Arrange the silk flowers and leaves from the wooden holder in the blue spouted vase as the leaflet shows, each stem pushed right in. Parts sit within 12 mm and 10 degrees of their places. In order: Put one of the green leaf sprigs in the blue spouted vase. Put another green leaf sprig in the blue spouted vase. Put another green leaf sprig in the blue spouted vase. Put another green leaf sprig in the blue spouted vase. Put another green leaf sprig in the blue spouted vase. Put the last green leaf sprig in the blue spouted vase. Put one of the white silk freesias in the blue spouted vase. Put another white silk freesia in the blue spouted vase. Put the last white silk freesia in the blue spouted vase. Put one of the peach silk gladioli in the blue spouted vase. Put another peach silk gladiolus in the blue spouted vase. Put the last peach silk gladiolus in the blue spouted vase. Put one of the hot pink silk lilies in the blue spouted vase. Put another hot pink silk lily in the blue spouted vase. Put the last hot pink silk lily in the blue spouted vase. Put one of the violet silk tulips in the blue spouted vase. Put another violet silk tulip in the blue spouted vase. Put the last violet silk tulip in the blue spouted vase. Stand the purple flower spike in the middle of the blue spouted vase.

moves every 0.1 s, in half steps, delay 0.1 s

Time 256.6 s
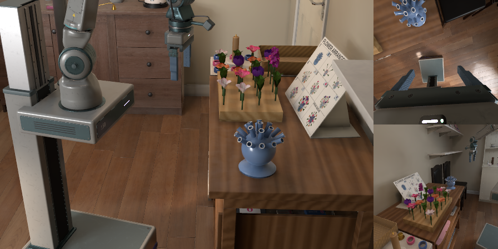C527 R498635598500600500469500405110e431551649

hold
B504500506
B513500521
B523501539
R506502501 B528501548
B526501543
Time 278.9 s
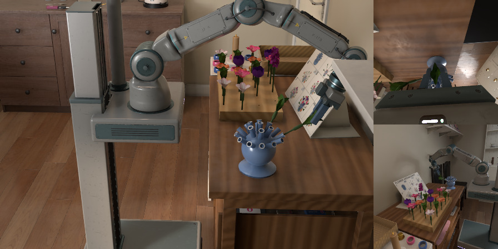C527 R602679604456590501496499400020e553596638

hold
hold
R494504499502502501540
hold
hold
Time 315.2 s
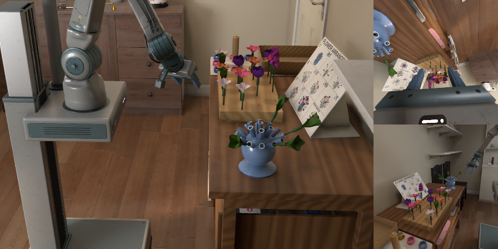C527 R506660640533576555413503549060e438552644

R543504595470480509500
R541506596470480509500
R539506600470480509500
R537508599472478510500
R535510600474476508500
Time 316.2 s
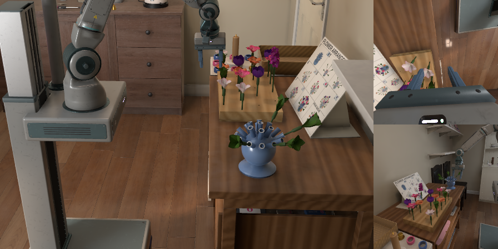C527 R526664692505598517400504508060e452558667

R534512602482474505500
R537512601485478504500
R537516599490482502500
R538522597496486500500
R535530590499492497500
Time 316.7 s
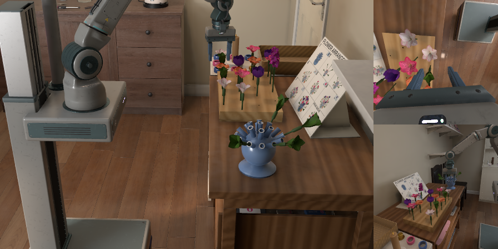C527 R536667719499600501401499487060e465570686

R526534566
R514534537501498498500
R505520513
R501508503
hold
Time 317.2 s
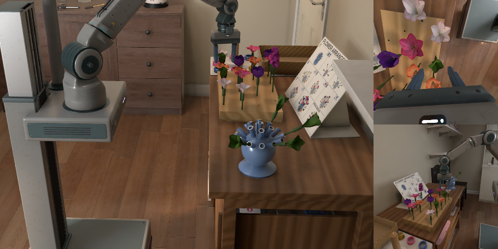C527 R542675733499600499401499483060e471581695

hold
hold
hold
R499522497
R499544497
R499554497
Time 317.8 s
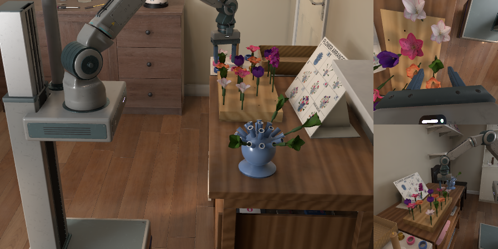C527 R542676733500600500401500483060e472581695

R500552500
R500544500
R500536500
R501520498
R499506497
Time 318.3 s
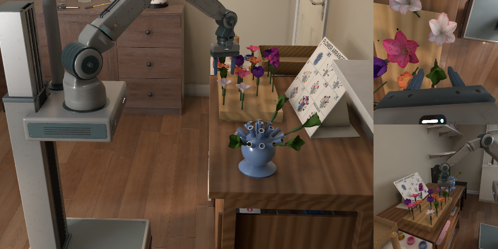C527 R542689733500600500401500483060e475586697

hold
hold
R500500500500500500460
R500500500500500500460
R500500500500500500460
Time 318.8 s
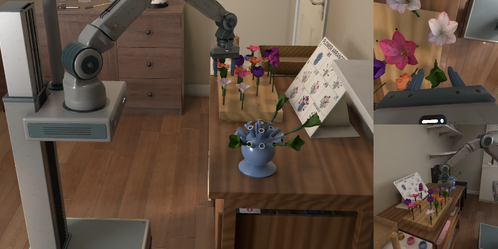C527 R542690733500600500401500483056e475586697

R500500500500500500490
R500500500500500500490
R500500500501500498490
R500500500501500498490
R500500500500500500490
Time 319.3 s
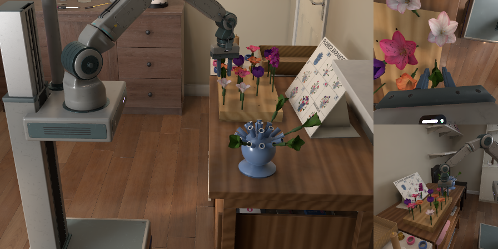C527 R542690733500600500401500483030e475586697

R500500500500500500490
R500500500500500500490
R500500500500500500490
R500500500500500500490
R500500500500500500490
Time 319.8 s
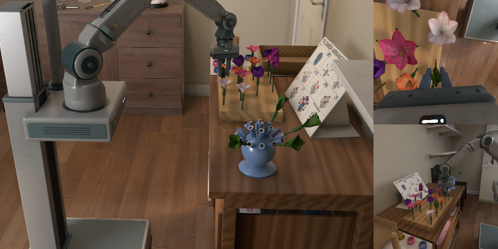C527 R542690733500600500401500483021e475586697

R500500500500500500490
R501496498500500500490
R501476498
R498452499
R496436498
R491432492499500502500
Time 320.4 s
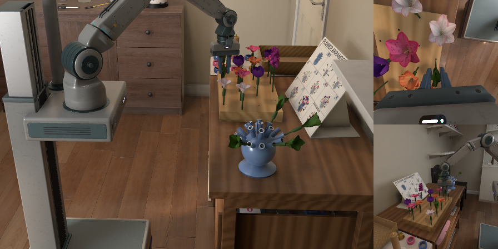C527 R542685733500600500401500483020e474584696

R472436470498498505500
R449442447495496511500
R440452423488494517500
R446462409479490517500
R467474392466486513500
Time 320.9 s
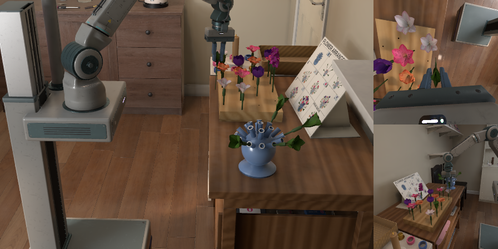C527 R532669723494600496402493481020e466573689

R487478381456484507500
R504484375450482495500
R517490376450480485500
R523492377449478476500
R528492377453478468500
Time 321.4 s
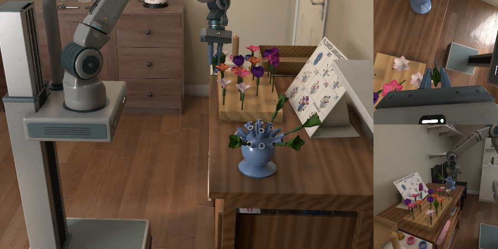C527 R529664693496591459406483472020e460569688

R528492377452478464500
R526496380455478463500
R525506389462480466500
R520516400468484473500
R515524426479490482500
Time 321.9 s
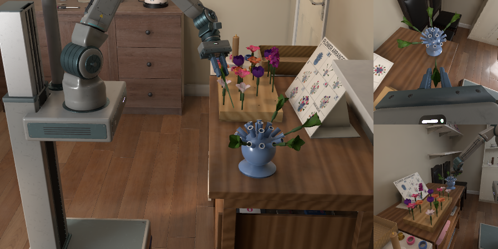C527 R536663661530565430409497458020e453567693

R512528457491494492500
R507520479
hold
hold
hold
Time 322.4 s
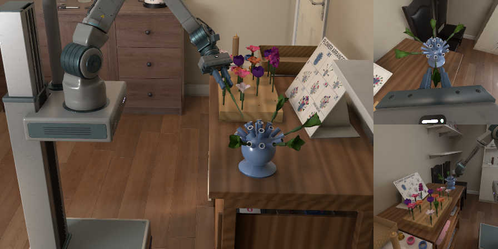C527 R539668650538556426411500454020e456571698

hold
R507516490
R513530480
R516530474
R512518477
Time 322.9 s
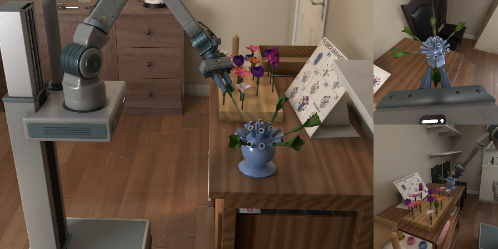C527 R540672648538556426411500454020e458574699

R510512478
R511514479
R511518479
R512518477
R511516479e519512495
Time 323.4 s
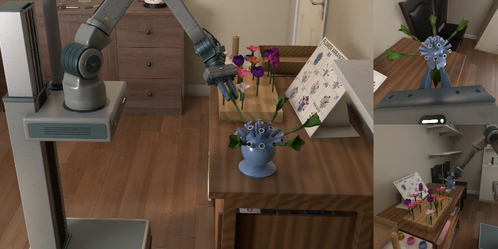C527 R543676642538556426411500454020e463578700

R510514482
R505508489
hold
hold
R502502495500500500540
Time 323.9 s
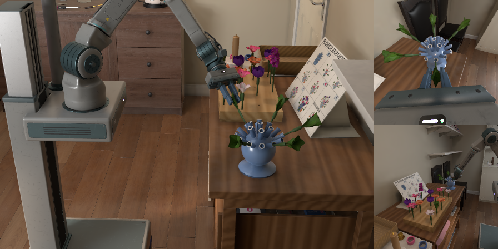C527 R545678640538556426411500454020e466580700

R503502493500500500540
R502502496500500500524
hold
hold
R499500502
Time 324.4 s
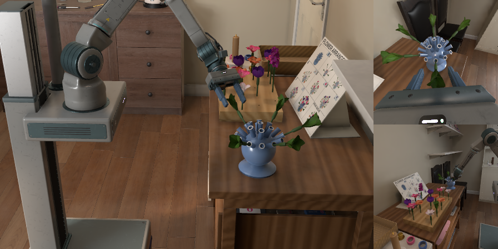C527 R545678639538555426411500454061e467580700

hold
hold
hold
hold
hold
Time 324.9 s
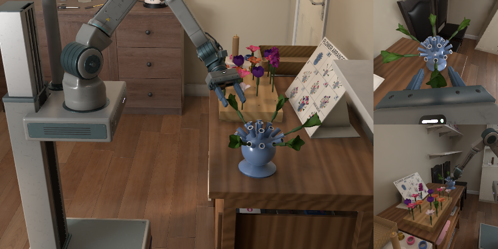C527 R545678639538556426411500454061e467580700

R492486518
R481470538
R474462554
R474464565499498502500
R482472582497496507500
